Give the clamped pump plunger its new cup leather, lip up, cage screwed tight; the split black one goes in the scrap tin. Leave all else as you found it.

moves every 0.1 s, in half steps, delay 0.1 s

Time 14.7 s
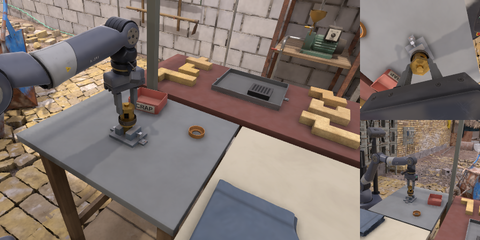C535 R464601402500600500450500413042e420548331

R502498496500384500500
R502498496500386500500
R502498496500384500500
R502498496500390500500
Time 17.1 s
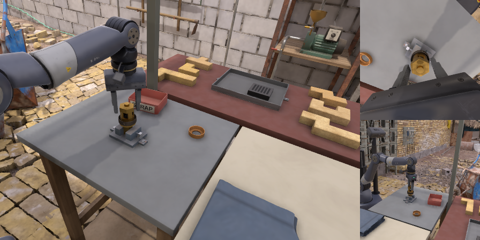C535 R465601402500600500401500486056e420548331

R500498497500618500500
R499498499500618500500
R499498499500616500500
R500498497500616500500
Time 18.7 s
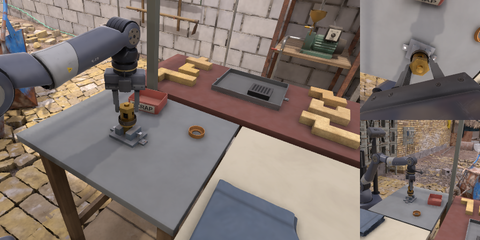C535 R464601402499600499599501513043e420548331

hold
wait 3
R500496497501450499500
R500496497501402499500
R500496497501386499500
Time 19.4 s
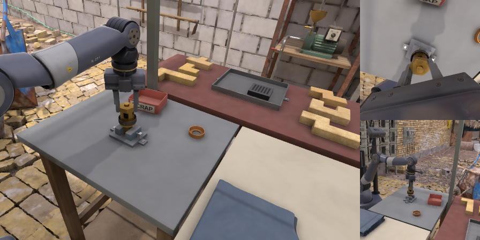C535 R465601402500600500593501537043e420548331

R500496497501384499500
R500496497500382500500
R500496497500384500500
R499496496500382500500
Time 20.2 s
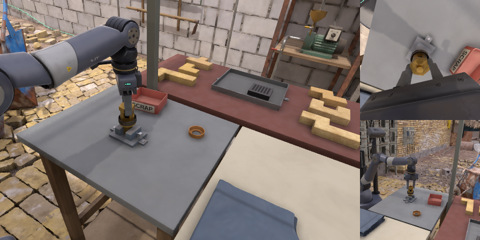C535 R465600402501600500448501585043e420548331

R499496496500384500500
R499496496500384500500
R499496496500384500500
R500496494500382500500
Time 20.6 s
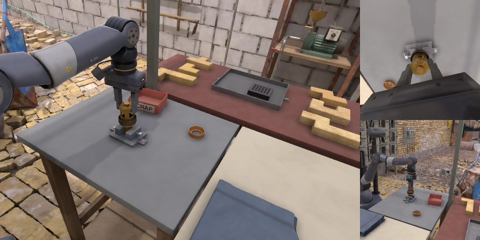C535 R465600403500600500401500515043e420548331

R500496494500382500500
R500496494499384499500
R500496494499384499500
R502496496499384499500
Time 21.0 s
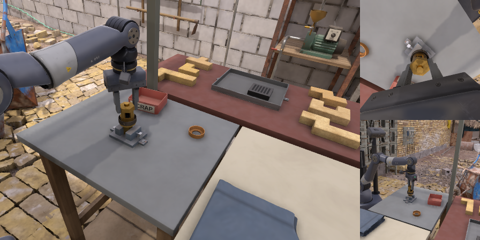C535 R464600402500600500425500434043e420548331

R502496496500384500500
R502496496500386500500
R502496496501384499500
R502496496501384499500
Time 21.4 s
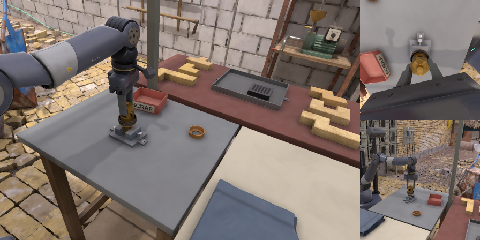C535 R464600402499600500502500400043e420548331

R502496496501390499500
R502498496500432500500
R500498497500476500500
hold
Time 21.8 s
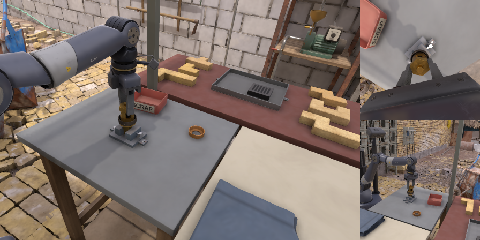C535 R464600402500600500561500421043e420548331

hold
R500498497500500500513
hold
hold
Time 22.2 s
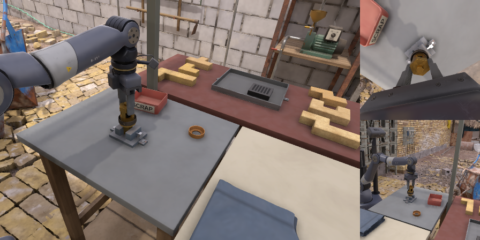C535 R464600402500600500561500421047e420548331

R500498497
R500498497500526500500
R500498497500572500500
R499498499500606500500
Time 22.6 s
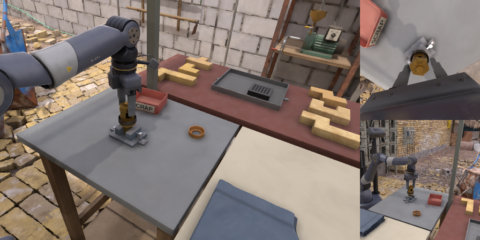C535 R465600402500600500549500413056e420548331

R499498499500616500500
R499498499500618500500
R500498497500618500500
R500498497500618500500
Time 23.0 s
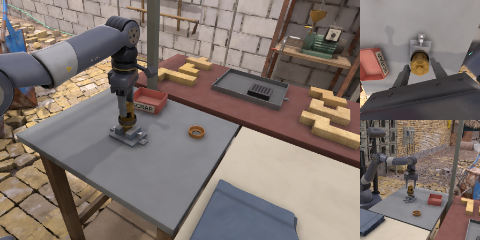C535 R464600402500600500466500406056e420548331

R500498497500616500500
R500498497500616500500
R500498497500616500500
R499498499500616500500
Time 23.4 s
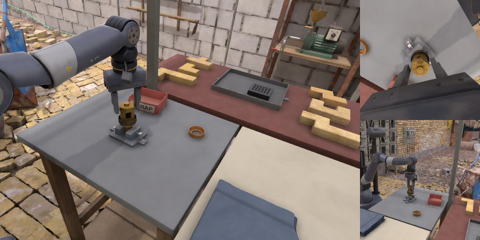C535 R465600402500600500406500466056e420548331

R499498499500616500500
R500500497500614500500
R500500497500614500500
R500498497500618500500
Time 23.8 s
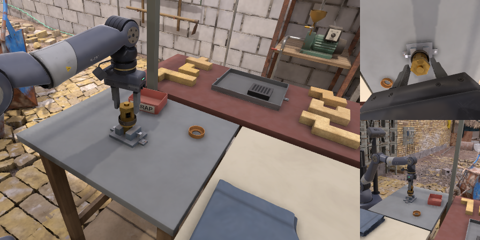C535 R465600402500600500413500550056e420548331

R500498497500616500500
R500498497500618500500
R499498499500616500500
R499498499500616500500
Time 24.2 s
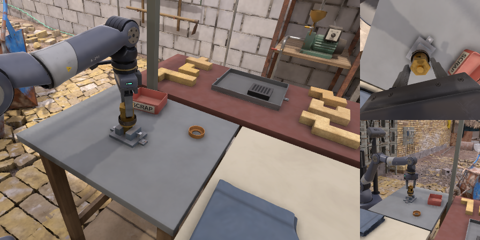C535 R465600402500600499483501599056e420548331

R500498497500616500500
R500498497500618500500
R499498496501616499500
R499498496501614499500
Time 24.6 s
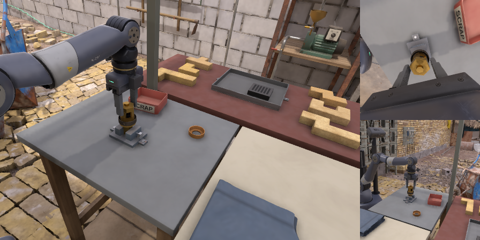C535 R465600402500600499564501576056e420548331

R499498499500616500500
R500498500501590501474
R500498497500544500500
hold
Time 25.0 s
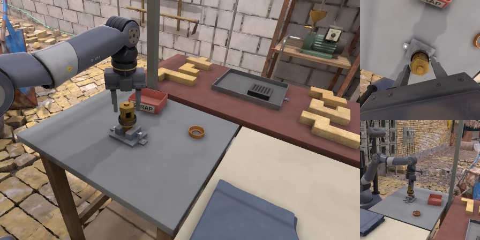C535 R465600402500600500599500515056e420548331

hold
hold
hold
hold
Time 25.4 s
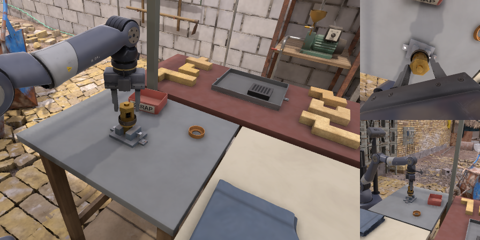C535 R465600402500600499599500513044e420548331

hold
hold
hold
R500498497501452501500
R500498497501404501500
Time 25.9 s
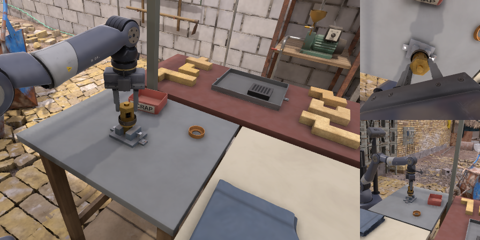C535 R465600402500600500596500527043e420548331

R499498499500384500500
R499498499500384500500
R499498499500384500500
R499498499501382501500
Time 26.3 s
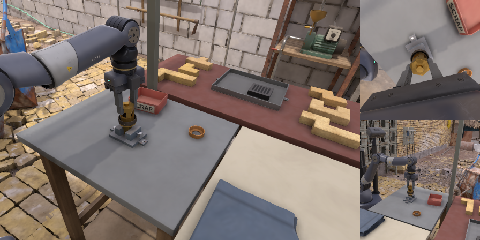C535 R465600402500600499542501591043e420548331

R497498497501382501500
R499498496500384500500
R499498496500384500500
R499498496500382500500
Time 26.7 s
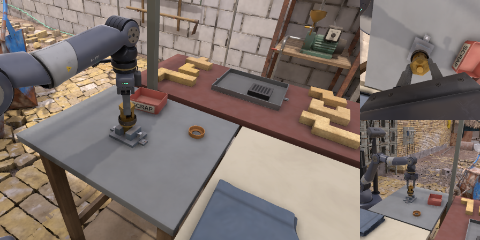C535 R465600402500600500457500590043e420548331

R499498496500384500500
R499498496500384500500
R499498496500382500500
R499498496500384500500
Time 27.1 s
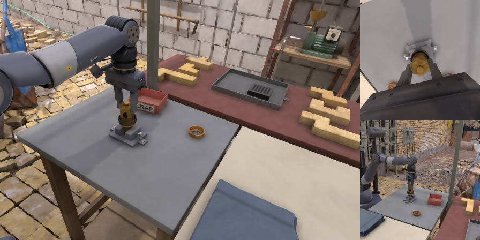C535 R465600402500600500403500525043e420548331

R499498496500384500500
R499498496500384500500
R499498496500384500500
R500498497500382500500
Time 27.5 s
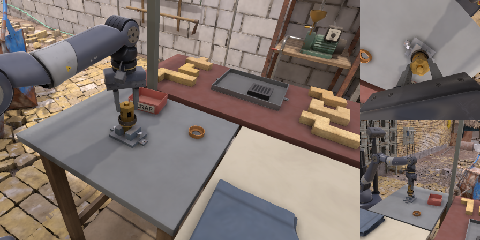C535 R464600402500600500418500442043e420548331

R502498496500384500500
R502498496500384500500
R502498496500384500500
R500498497500382500500
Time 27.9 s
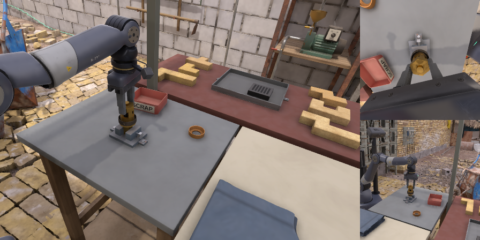C535 R464600402500600500491500400043e420548331

R500498497501382499500
R500498497501390499500
R500498497500432500500
R500498497500474500500
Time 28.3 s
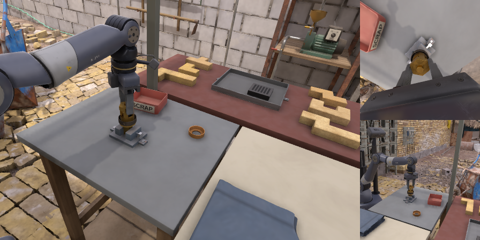C535 R464600402500600500560500420043e420548331

hold
hold
R500498497500500500514
hold
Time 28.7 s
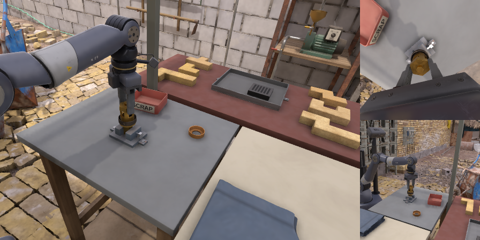C535 R464600402500600500561500421046e420548331

hold
hold
R500498497501508499500
R500498497501550499500
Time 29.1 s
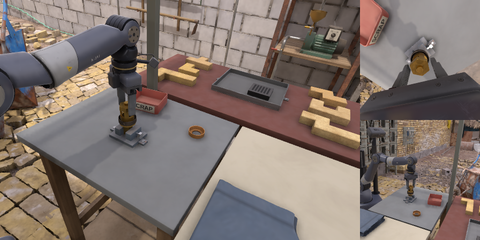C535 R465600402500600500560500420057e420548331

R500498497500592500500
R499500499500612500500
R499498499500616500500
R500498497500616500500
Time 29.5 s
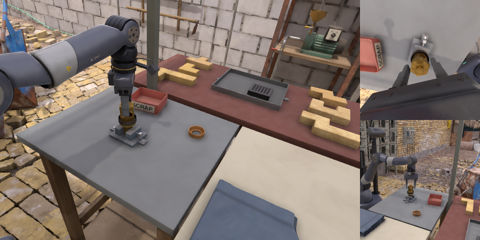C535 R464600402500600500487500401057e420548331

R500498497500616500500
R500498497500618500500
R499498499500616500500
R500498497500618500500
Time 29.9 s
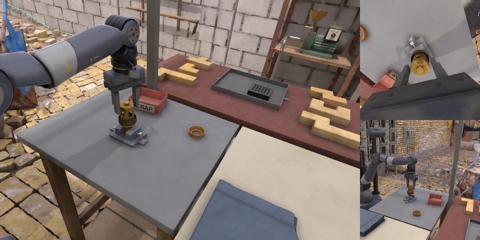C535 R465600402500600500416500446057e420548331

R500498497500618500500
R500498497500616500500
R500500497500616500500
R500498497500616500500
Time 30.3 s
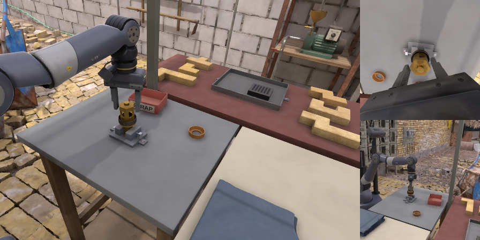C535 R465600402500600499405500530057e420548331

R497498497500616500500
R497498497500614500500
R500498497501616499500
R500498497501616499500
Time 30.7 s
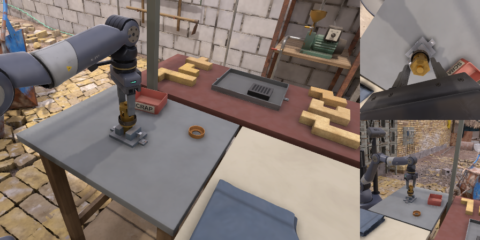C535 R465600402500600500461501592057e420548331

R500498497500618500500
R499498499500616500500
R500498497500614500500
R500498497500616500500
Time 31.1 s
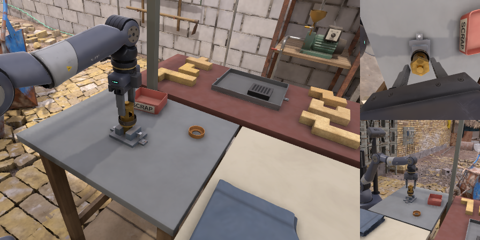C535 R464600402500600499546501589057e420548331

R500498497500618500500
R499500499501616499500
R499498499501610499474
R500498497500568500500
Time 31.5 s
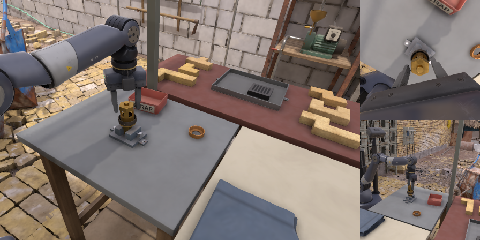C535 R464600402500600500597500524053e420548331

R500498497
R500498497500504500500
hold
hold
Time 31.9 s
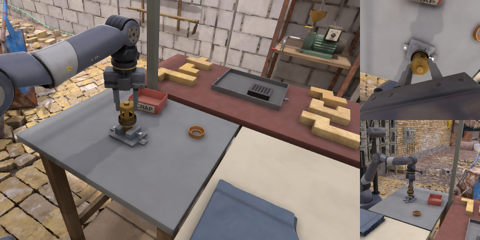C535 R464600402500600499599500513042e420548331

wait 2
R500498497500450500500
R500496497501402501500
R500496497501386501500
R500496497501384501500
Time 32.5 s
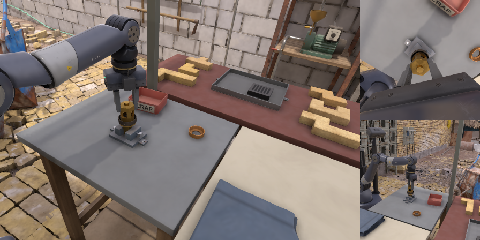C535 R465600402500600499576500565042e420548331

R499494499500384500500
R499494499500384500500
R499494496500384500500
R499492496500384500500
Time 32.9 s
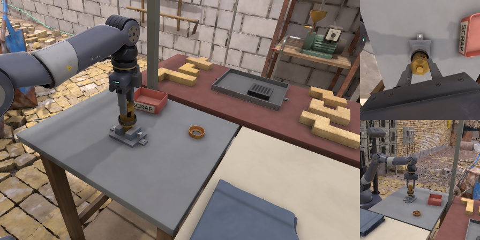C535 R465599402500600499499501600042e420548331

R499492496500384500500
R499492496500384500500
R499490496500384500500
R499490496500384500500
